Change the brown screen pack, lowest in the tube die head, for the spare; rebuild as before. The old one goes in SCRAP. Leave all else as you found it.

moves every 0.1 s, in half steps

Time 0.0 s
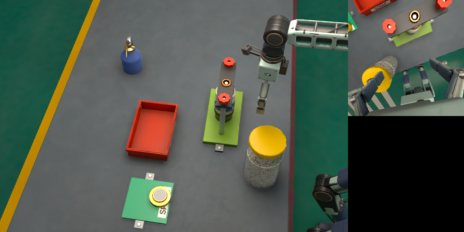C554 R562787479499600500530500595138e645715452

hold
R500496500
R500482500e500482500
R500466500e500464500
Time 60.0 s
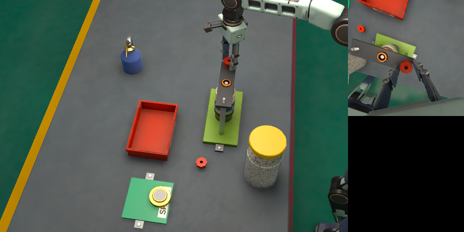C554 R537793526500600500468500595047e614720484

R500500500502610499500
R499500498502610499500
R499500498500610500500
R501500502500610500500
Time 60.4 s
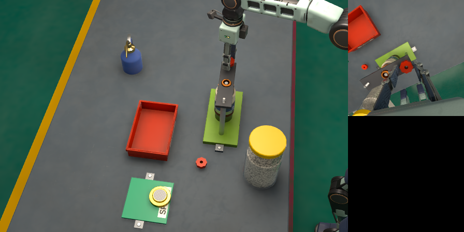C554 R537793526500600500548500588047e612720480

R501500502500610500500
R500500500500612500500
R500500500499612498500
R500500500499612498500
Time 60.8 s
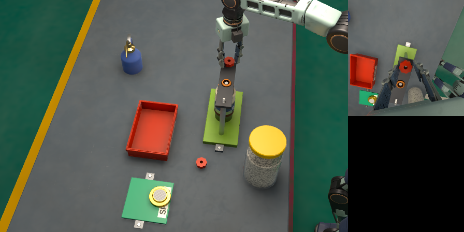C554 R537793526500600500597500523047e610720478

R500500500502610499500
R500500500502610499500
R500500500500612500500
R500502500500612500500
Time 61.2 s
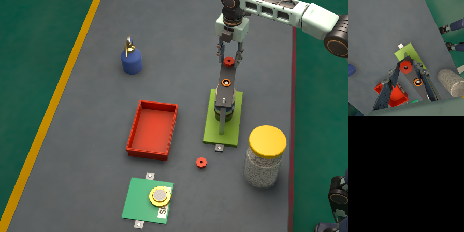C554 R537793526500600500583500444047e608721474

R500500500502612499500
R500500500502612499500
R500500500500610500500
R500500500500610500500
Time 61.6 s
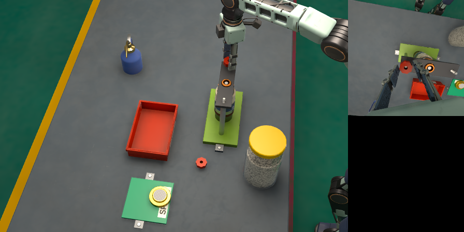C554 R537793526500600500525500403047e605722471

R500500500500602500500
R499500498500564500500
R500500500
hold
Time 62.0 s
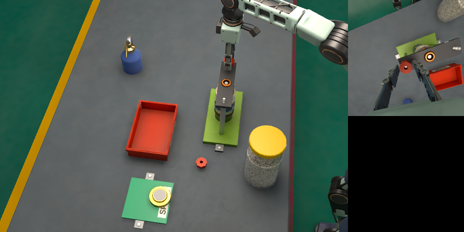C554 R537793526500600500476500403047e604723469

R500500500500500500460
R500500500500500500460
R500500500500500500460
R500500500500500500464
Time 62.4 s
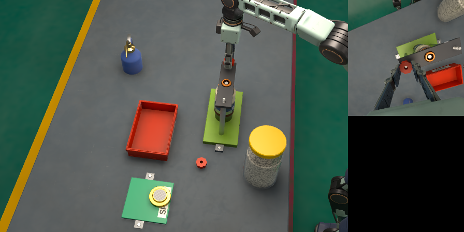C554 R537794526500600500476500403035e604723469

hold
hold
R500500500500492500500
R500500500500454500500
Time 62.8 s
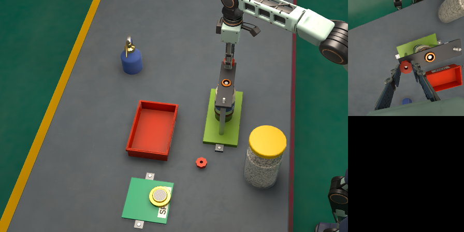C554 R537793526500600500481500402035e604723469

R500500500500412500500
R500500500500390500500
R500500500500388500500
R500500500498388501500
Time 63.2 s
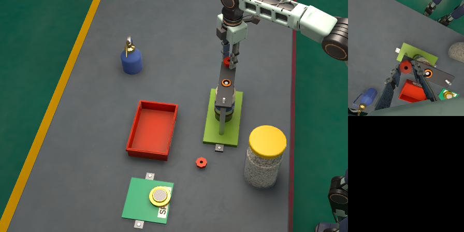C554 R537793526500600500549500413035e606722472

R499500498498390501500
R500500497500390500500
R500500497498388501500
R500500497498388501500
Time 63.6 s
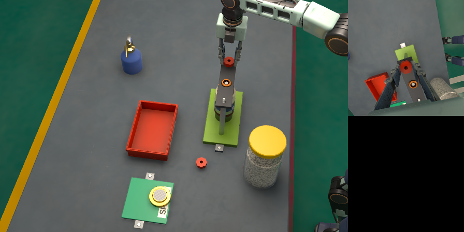C554 R537793526500600501599500486035e608721475

R502500499498390501500
R502500499497388500500
R502500499497388500500
R502500499498390501500
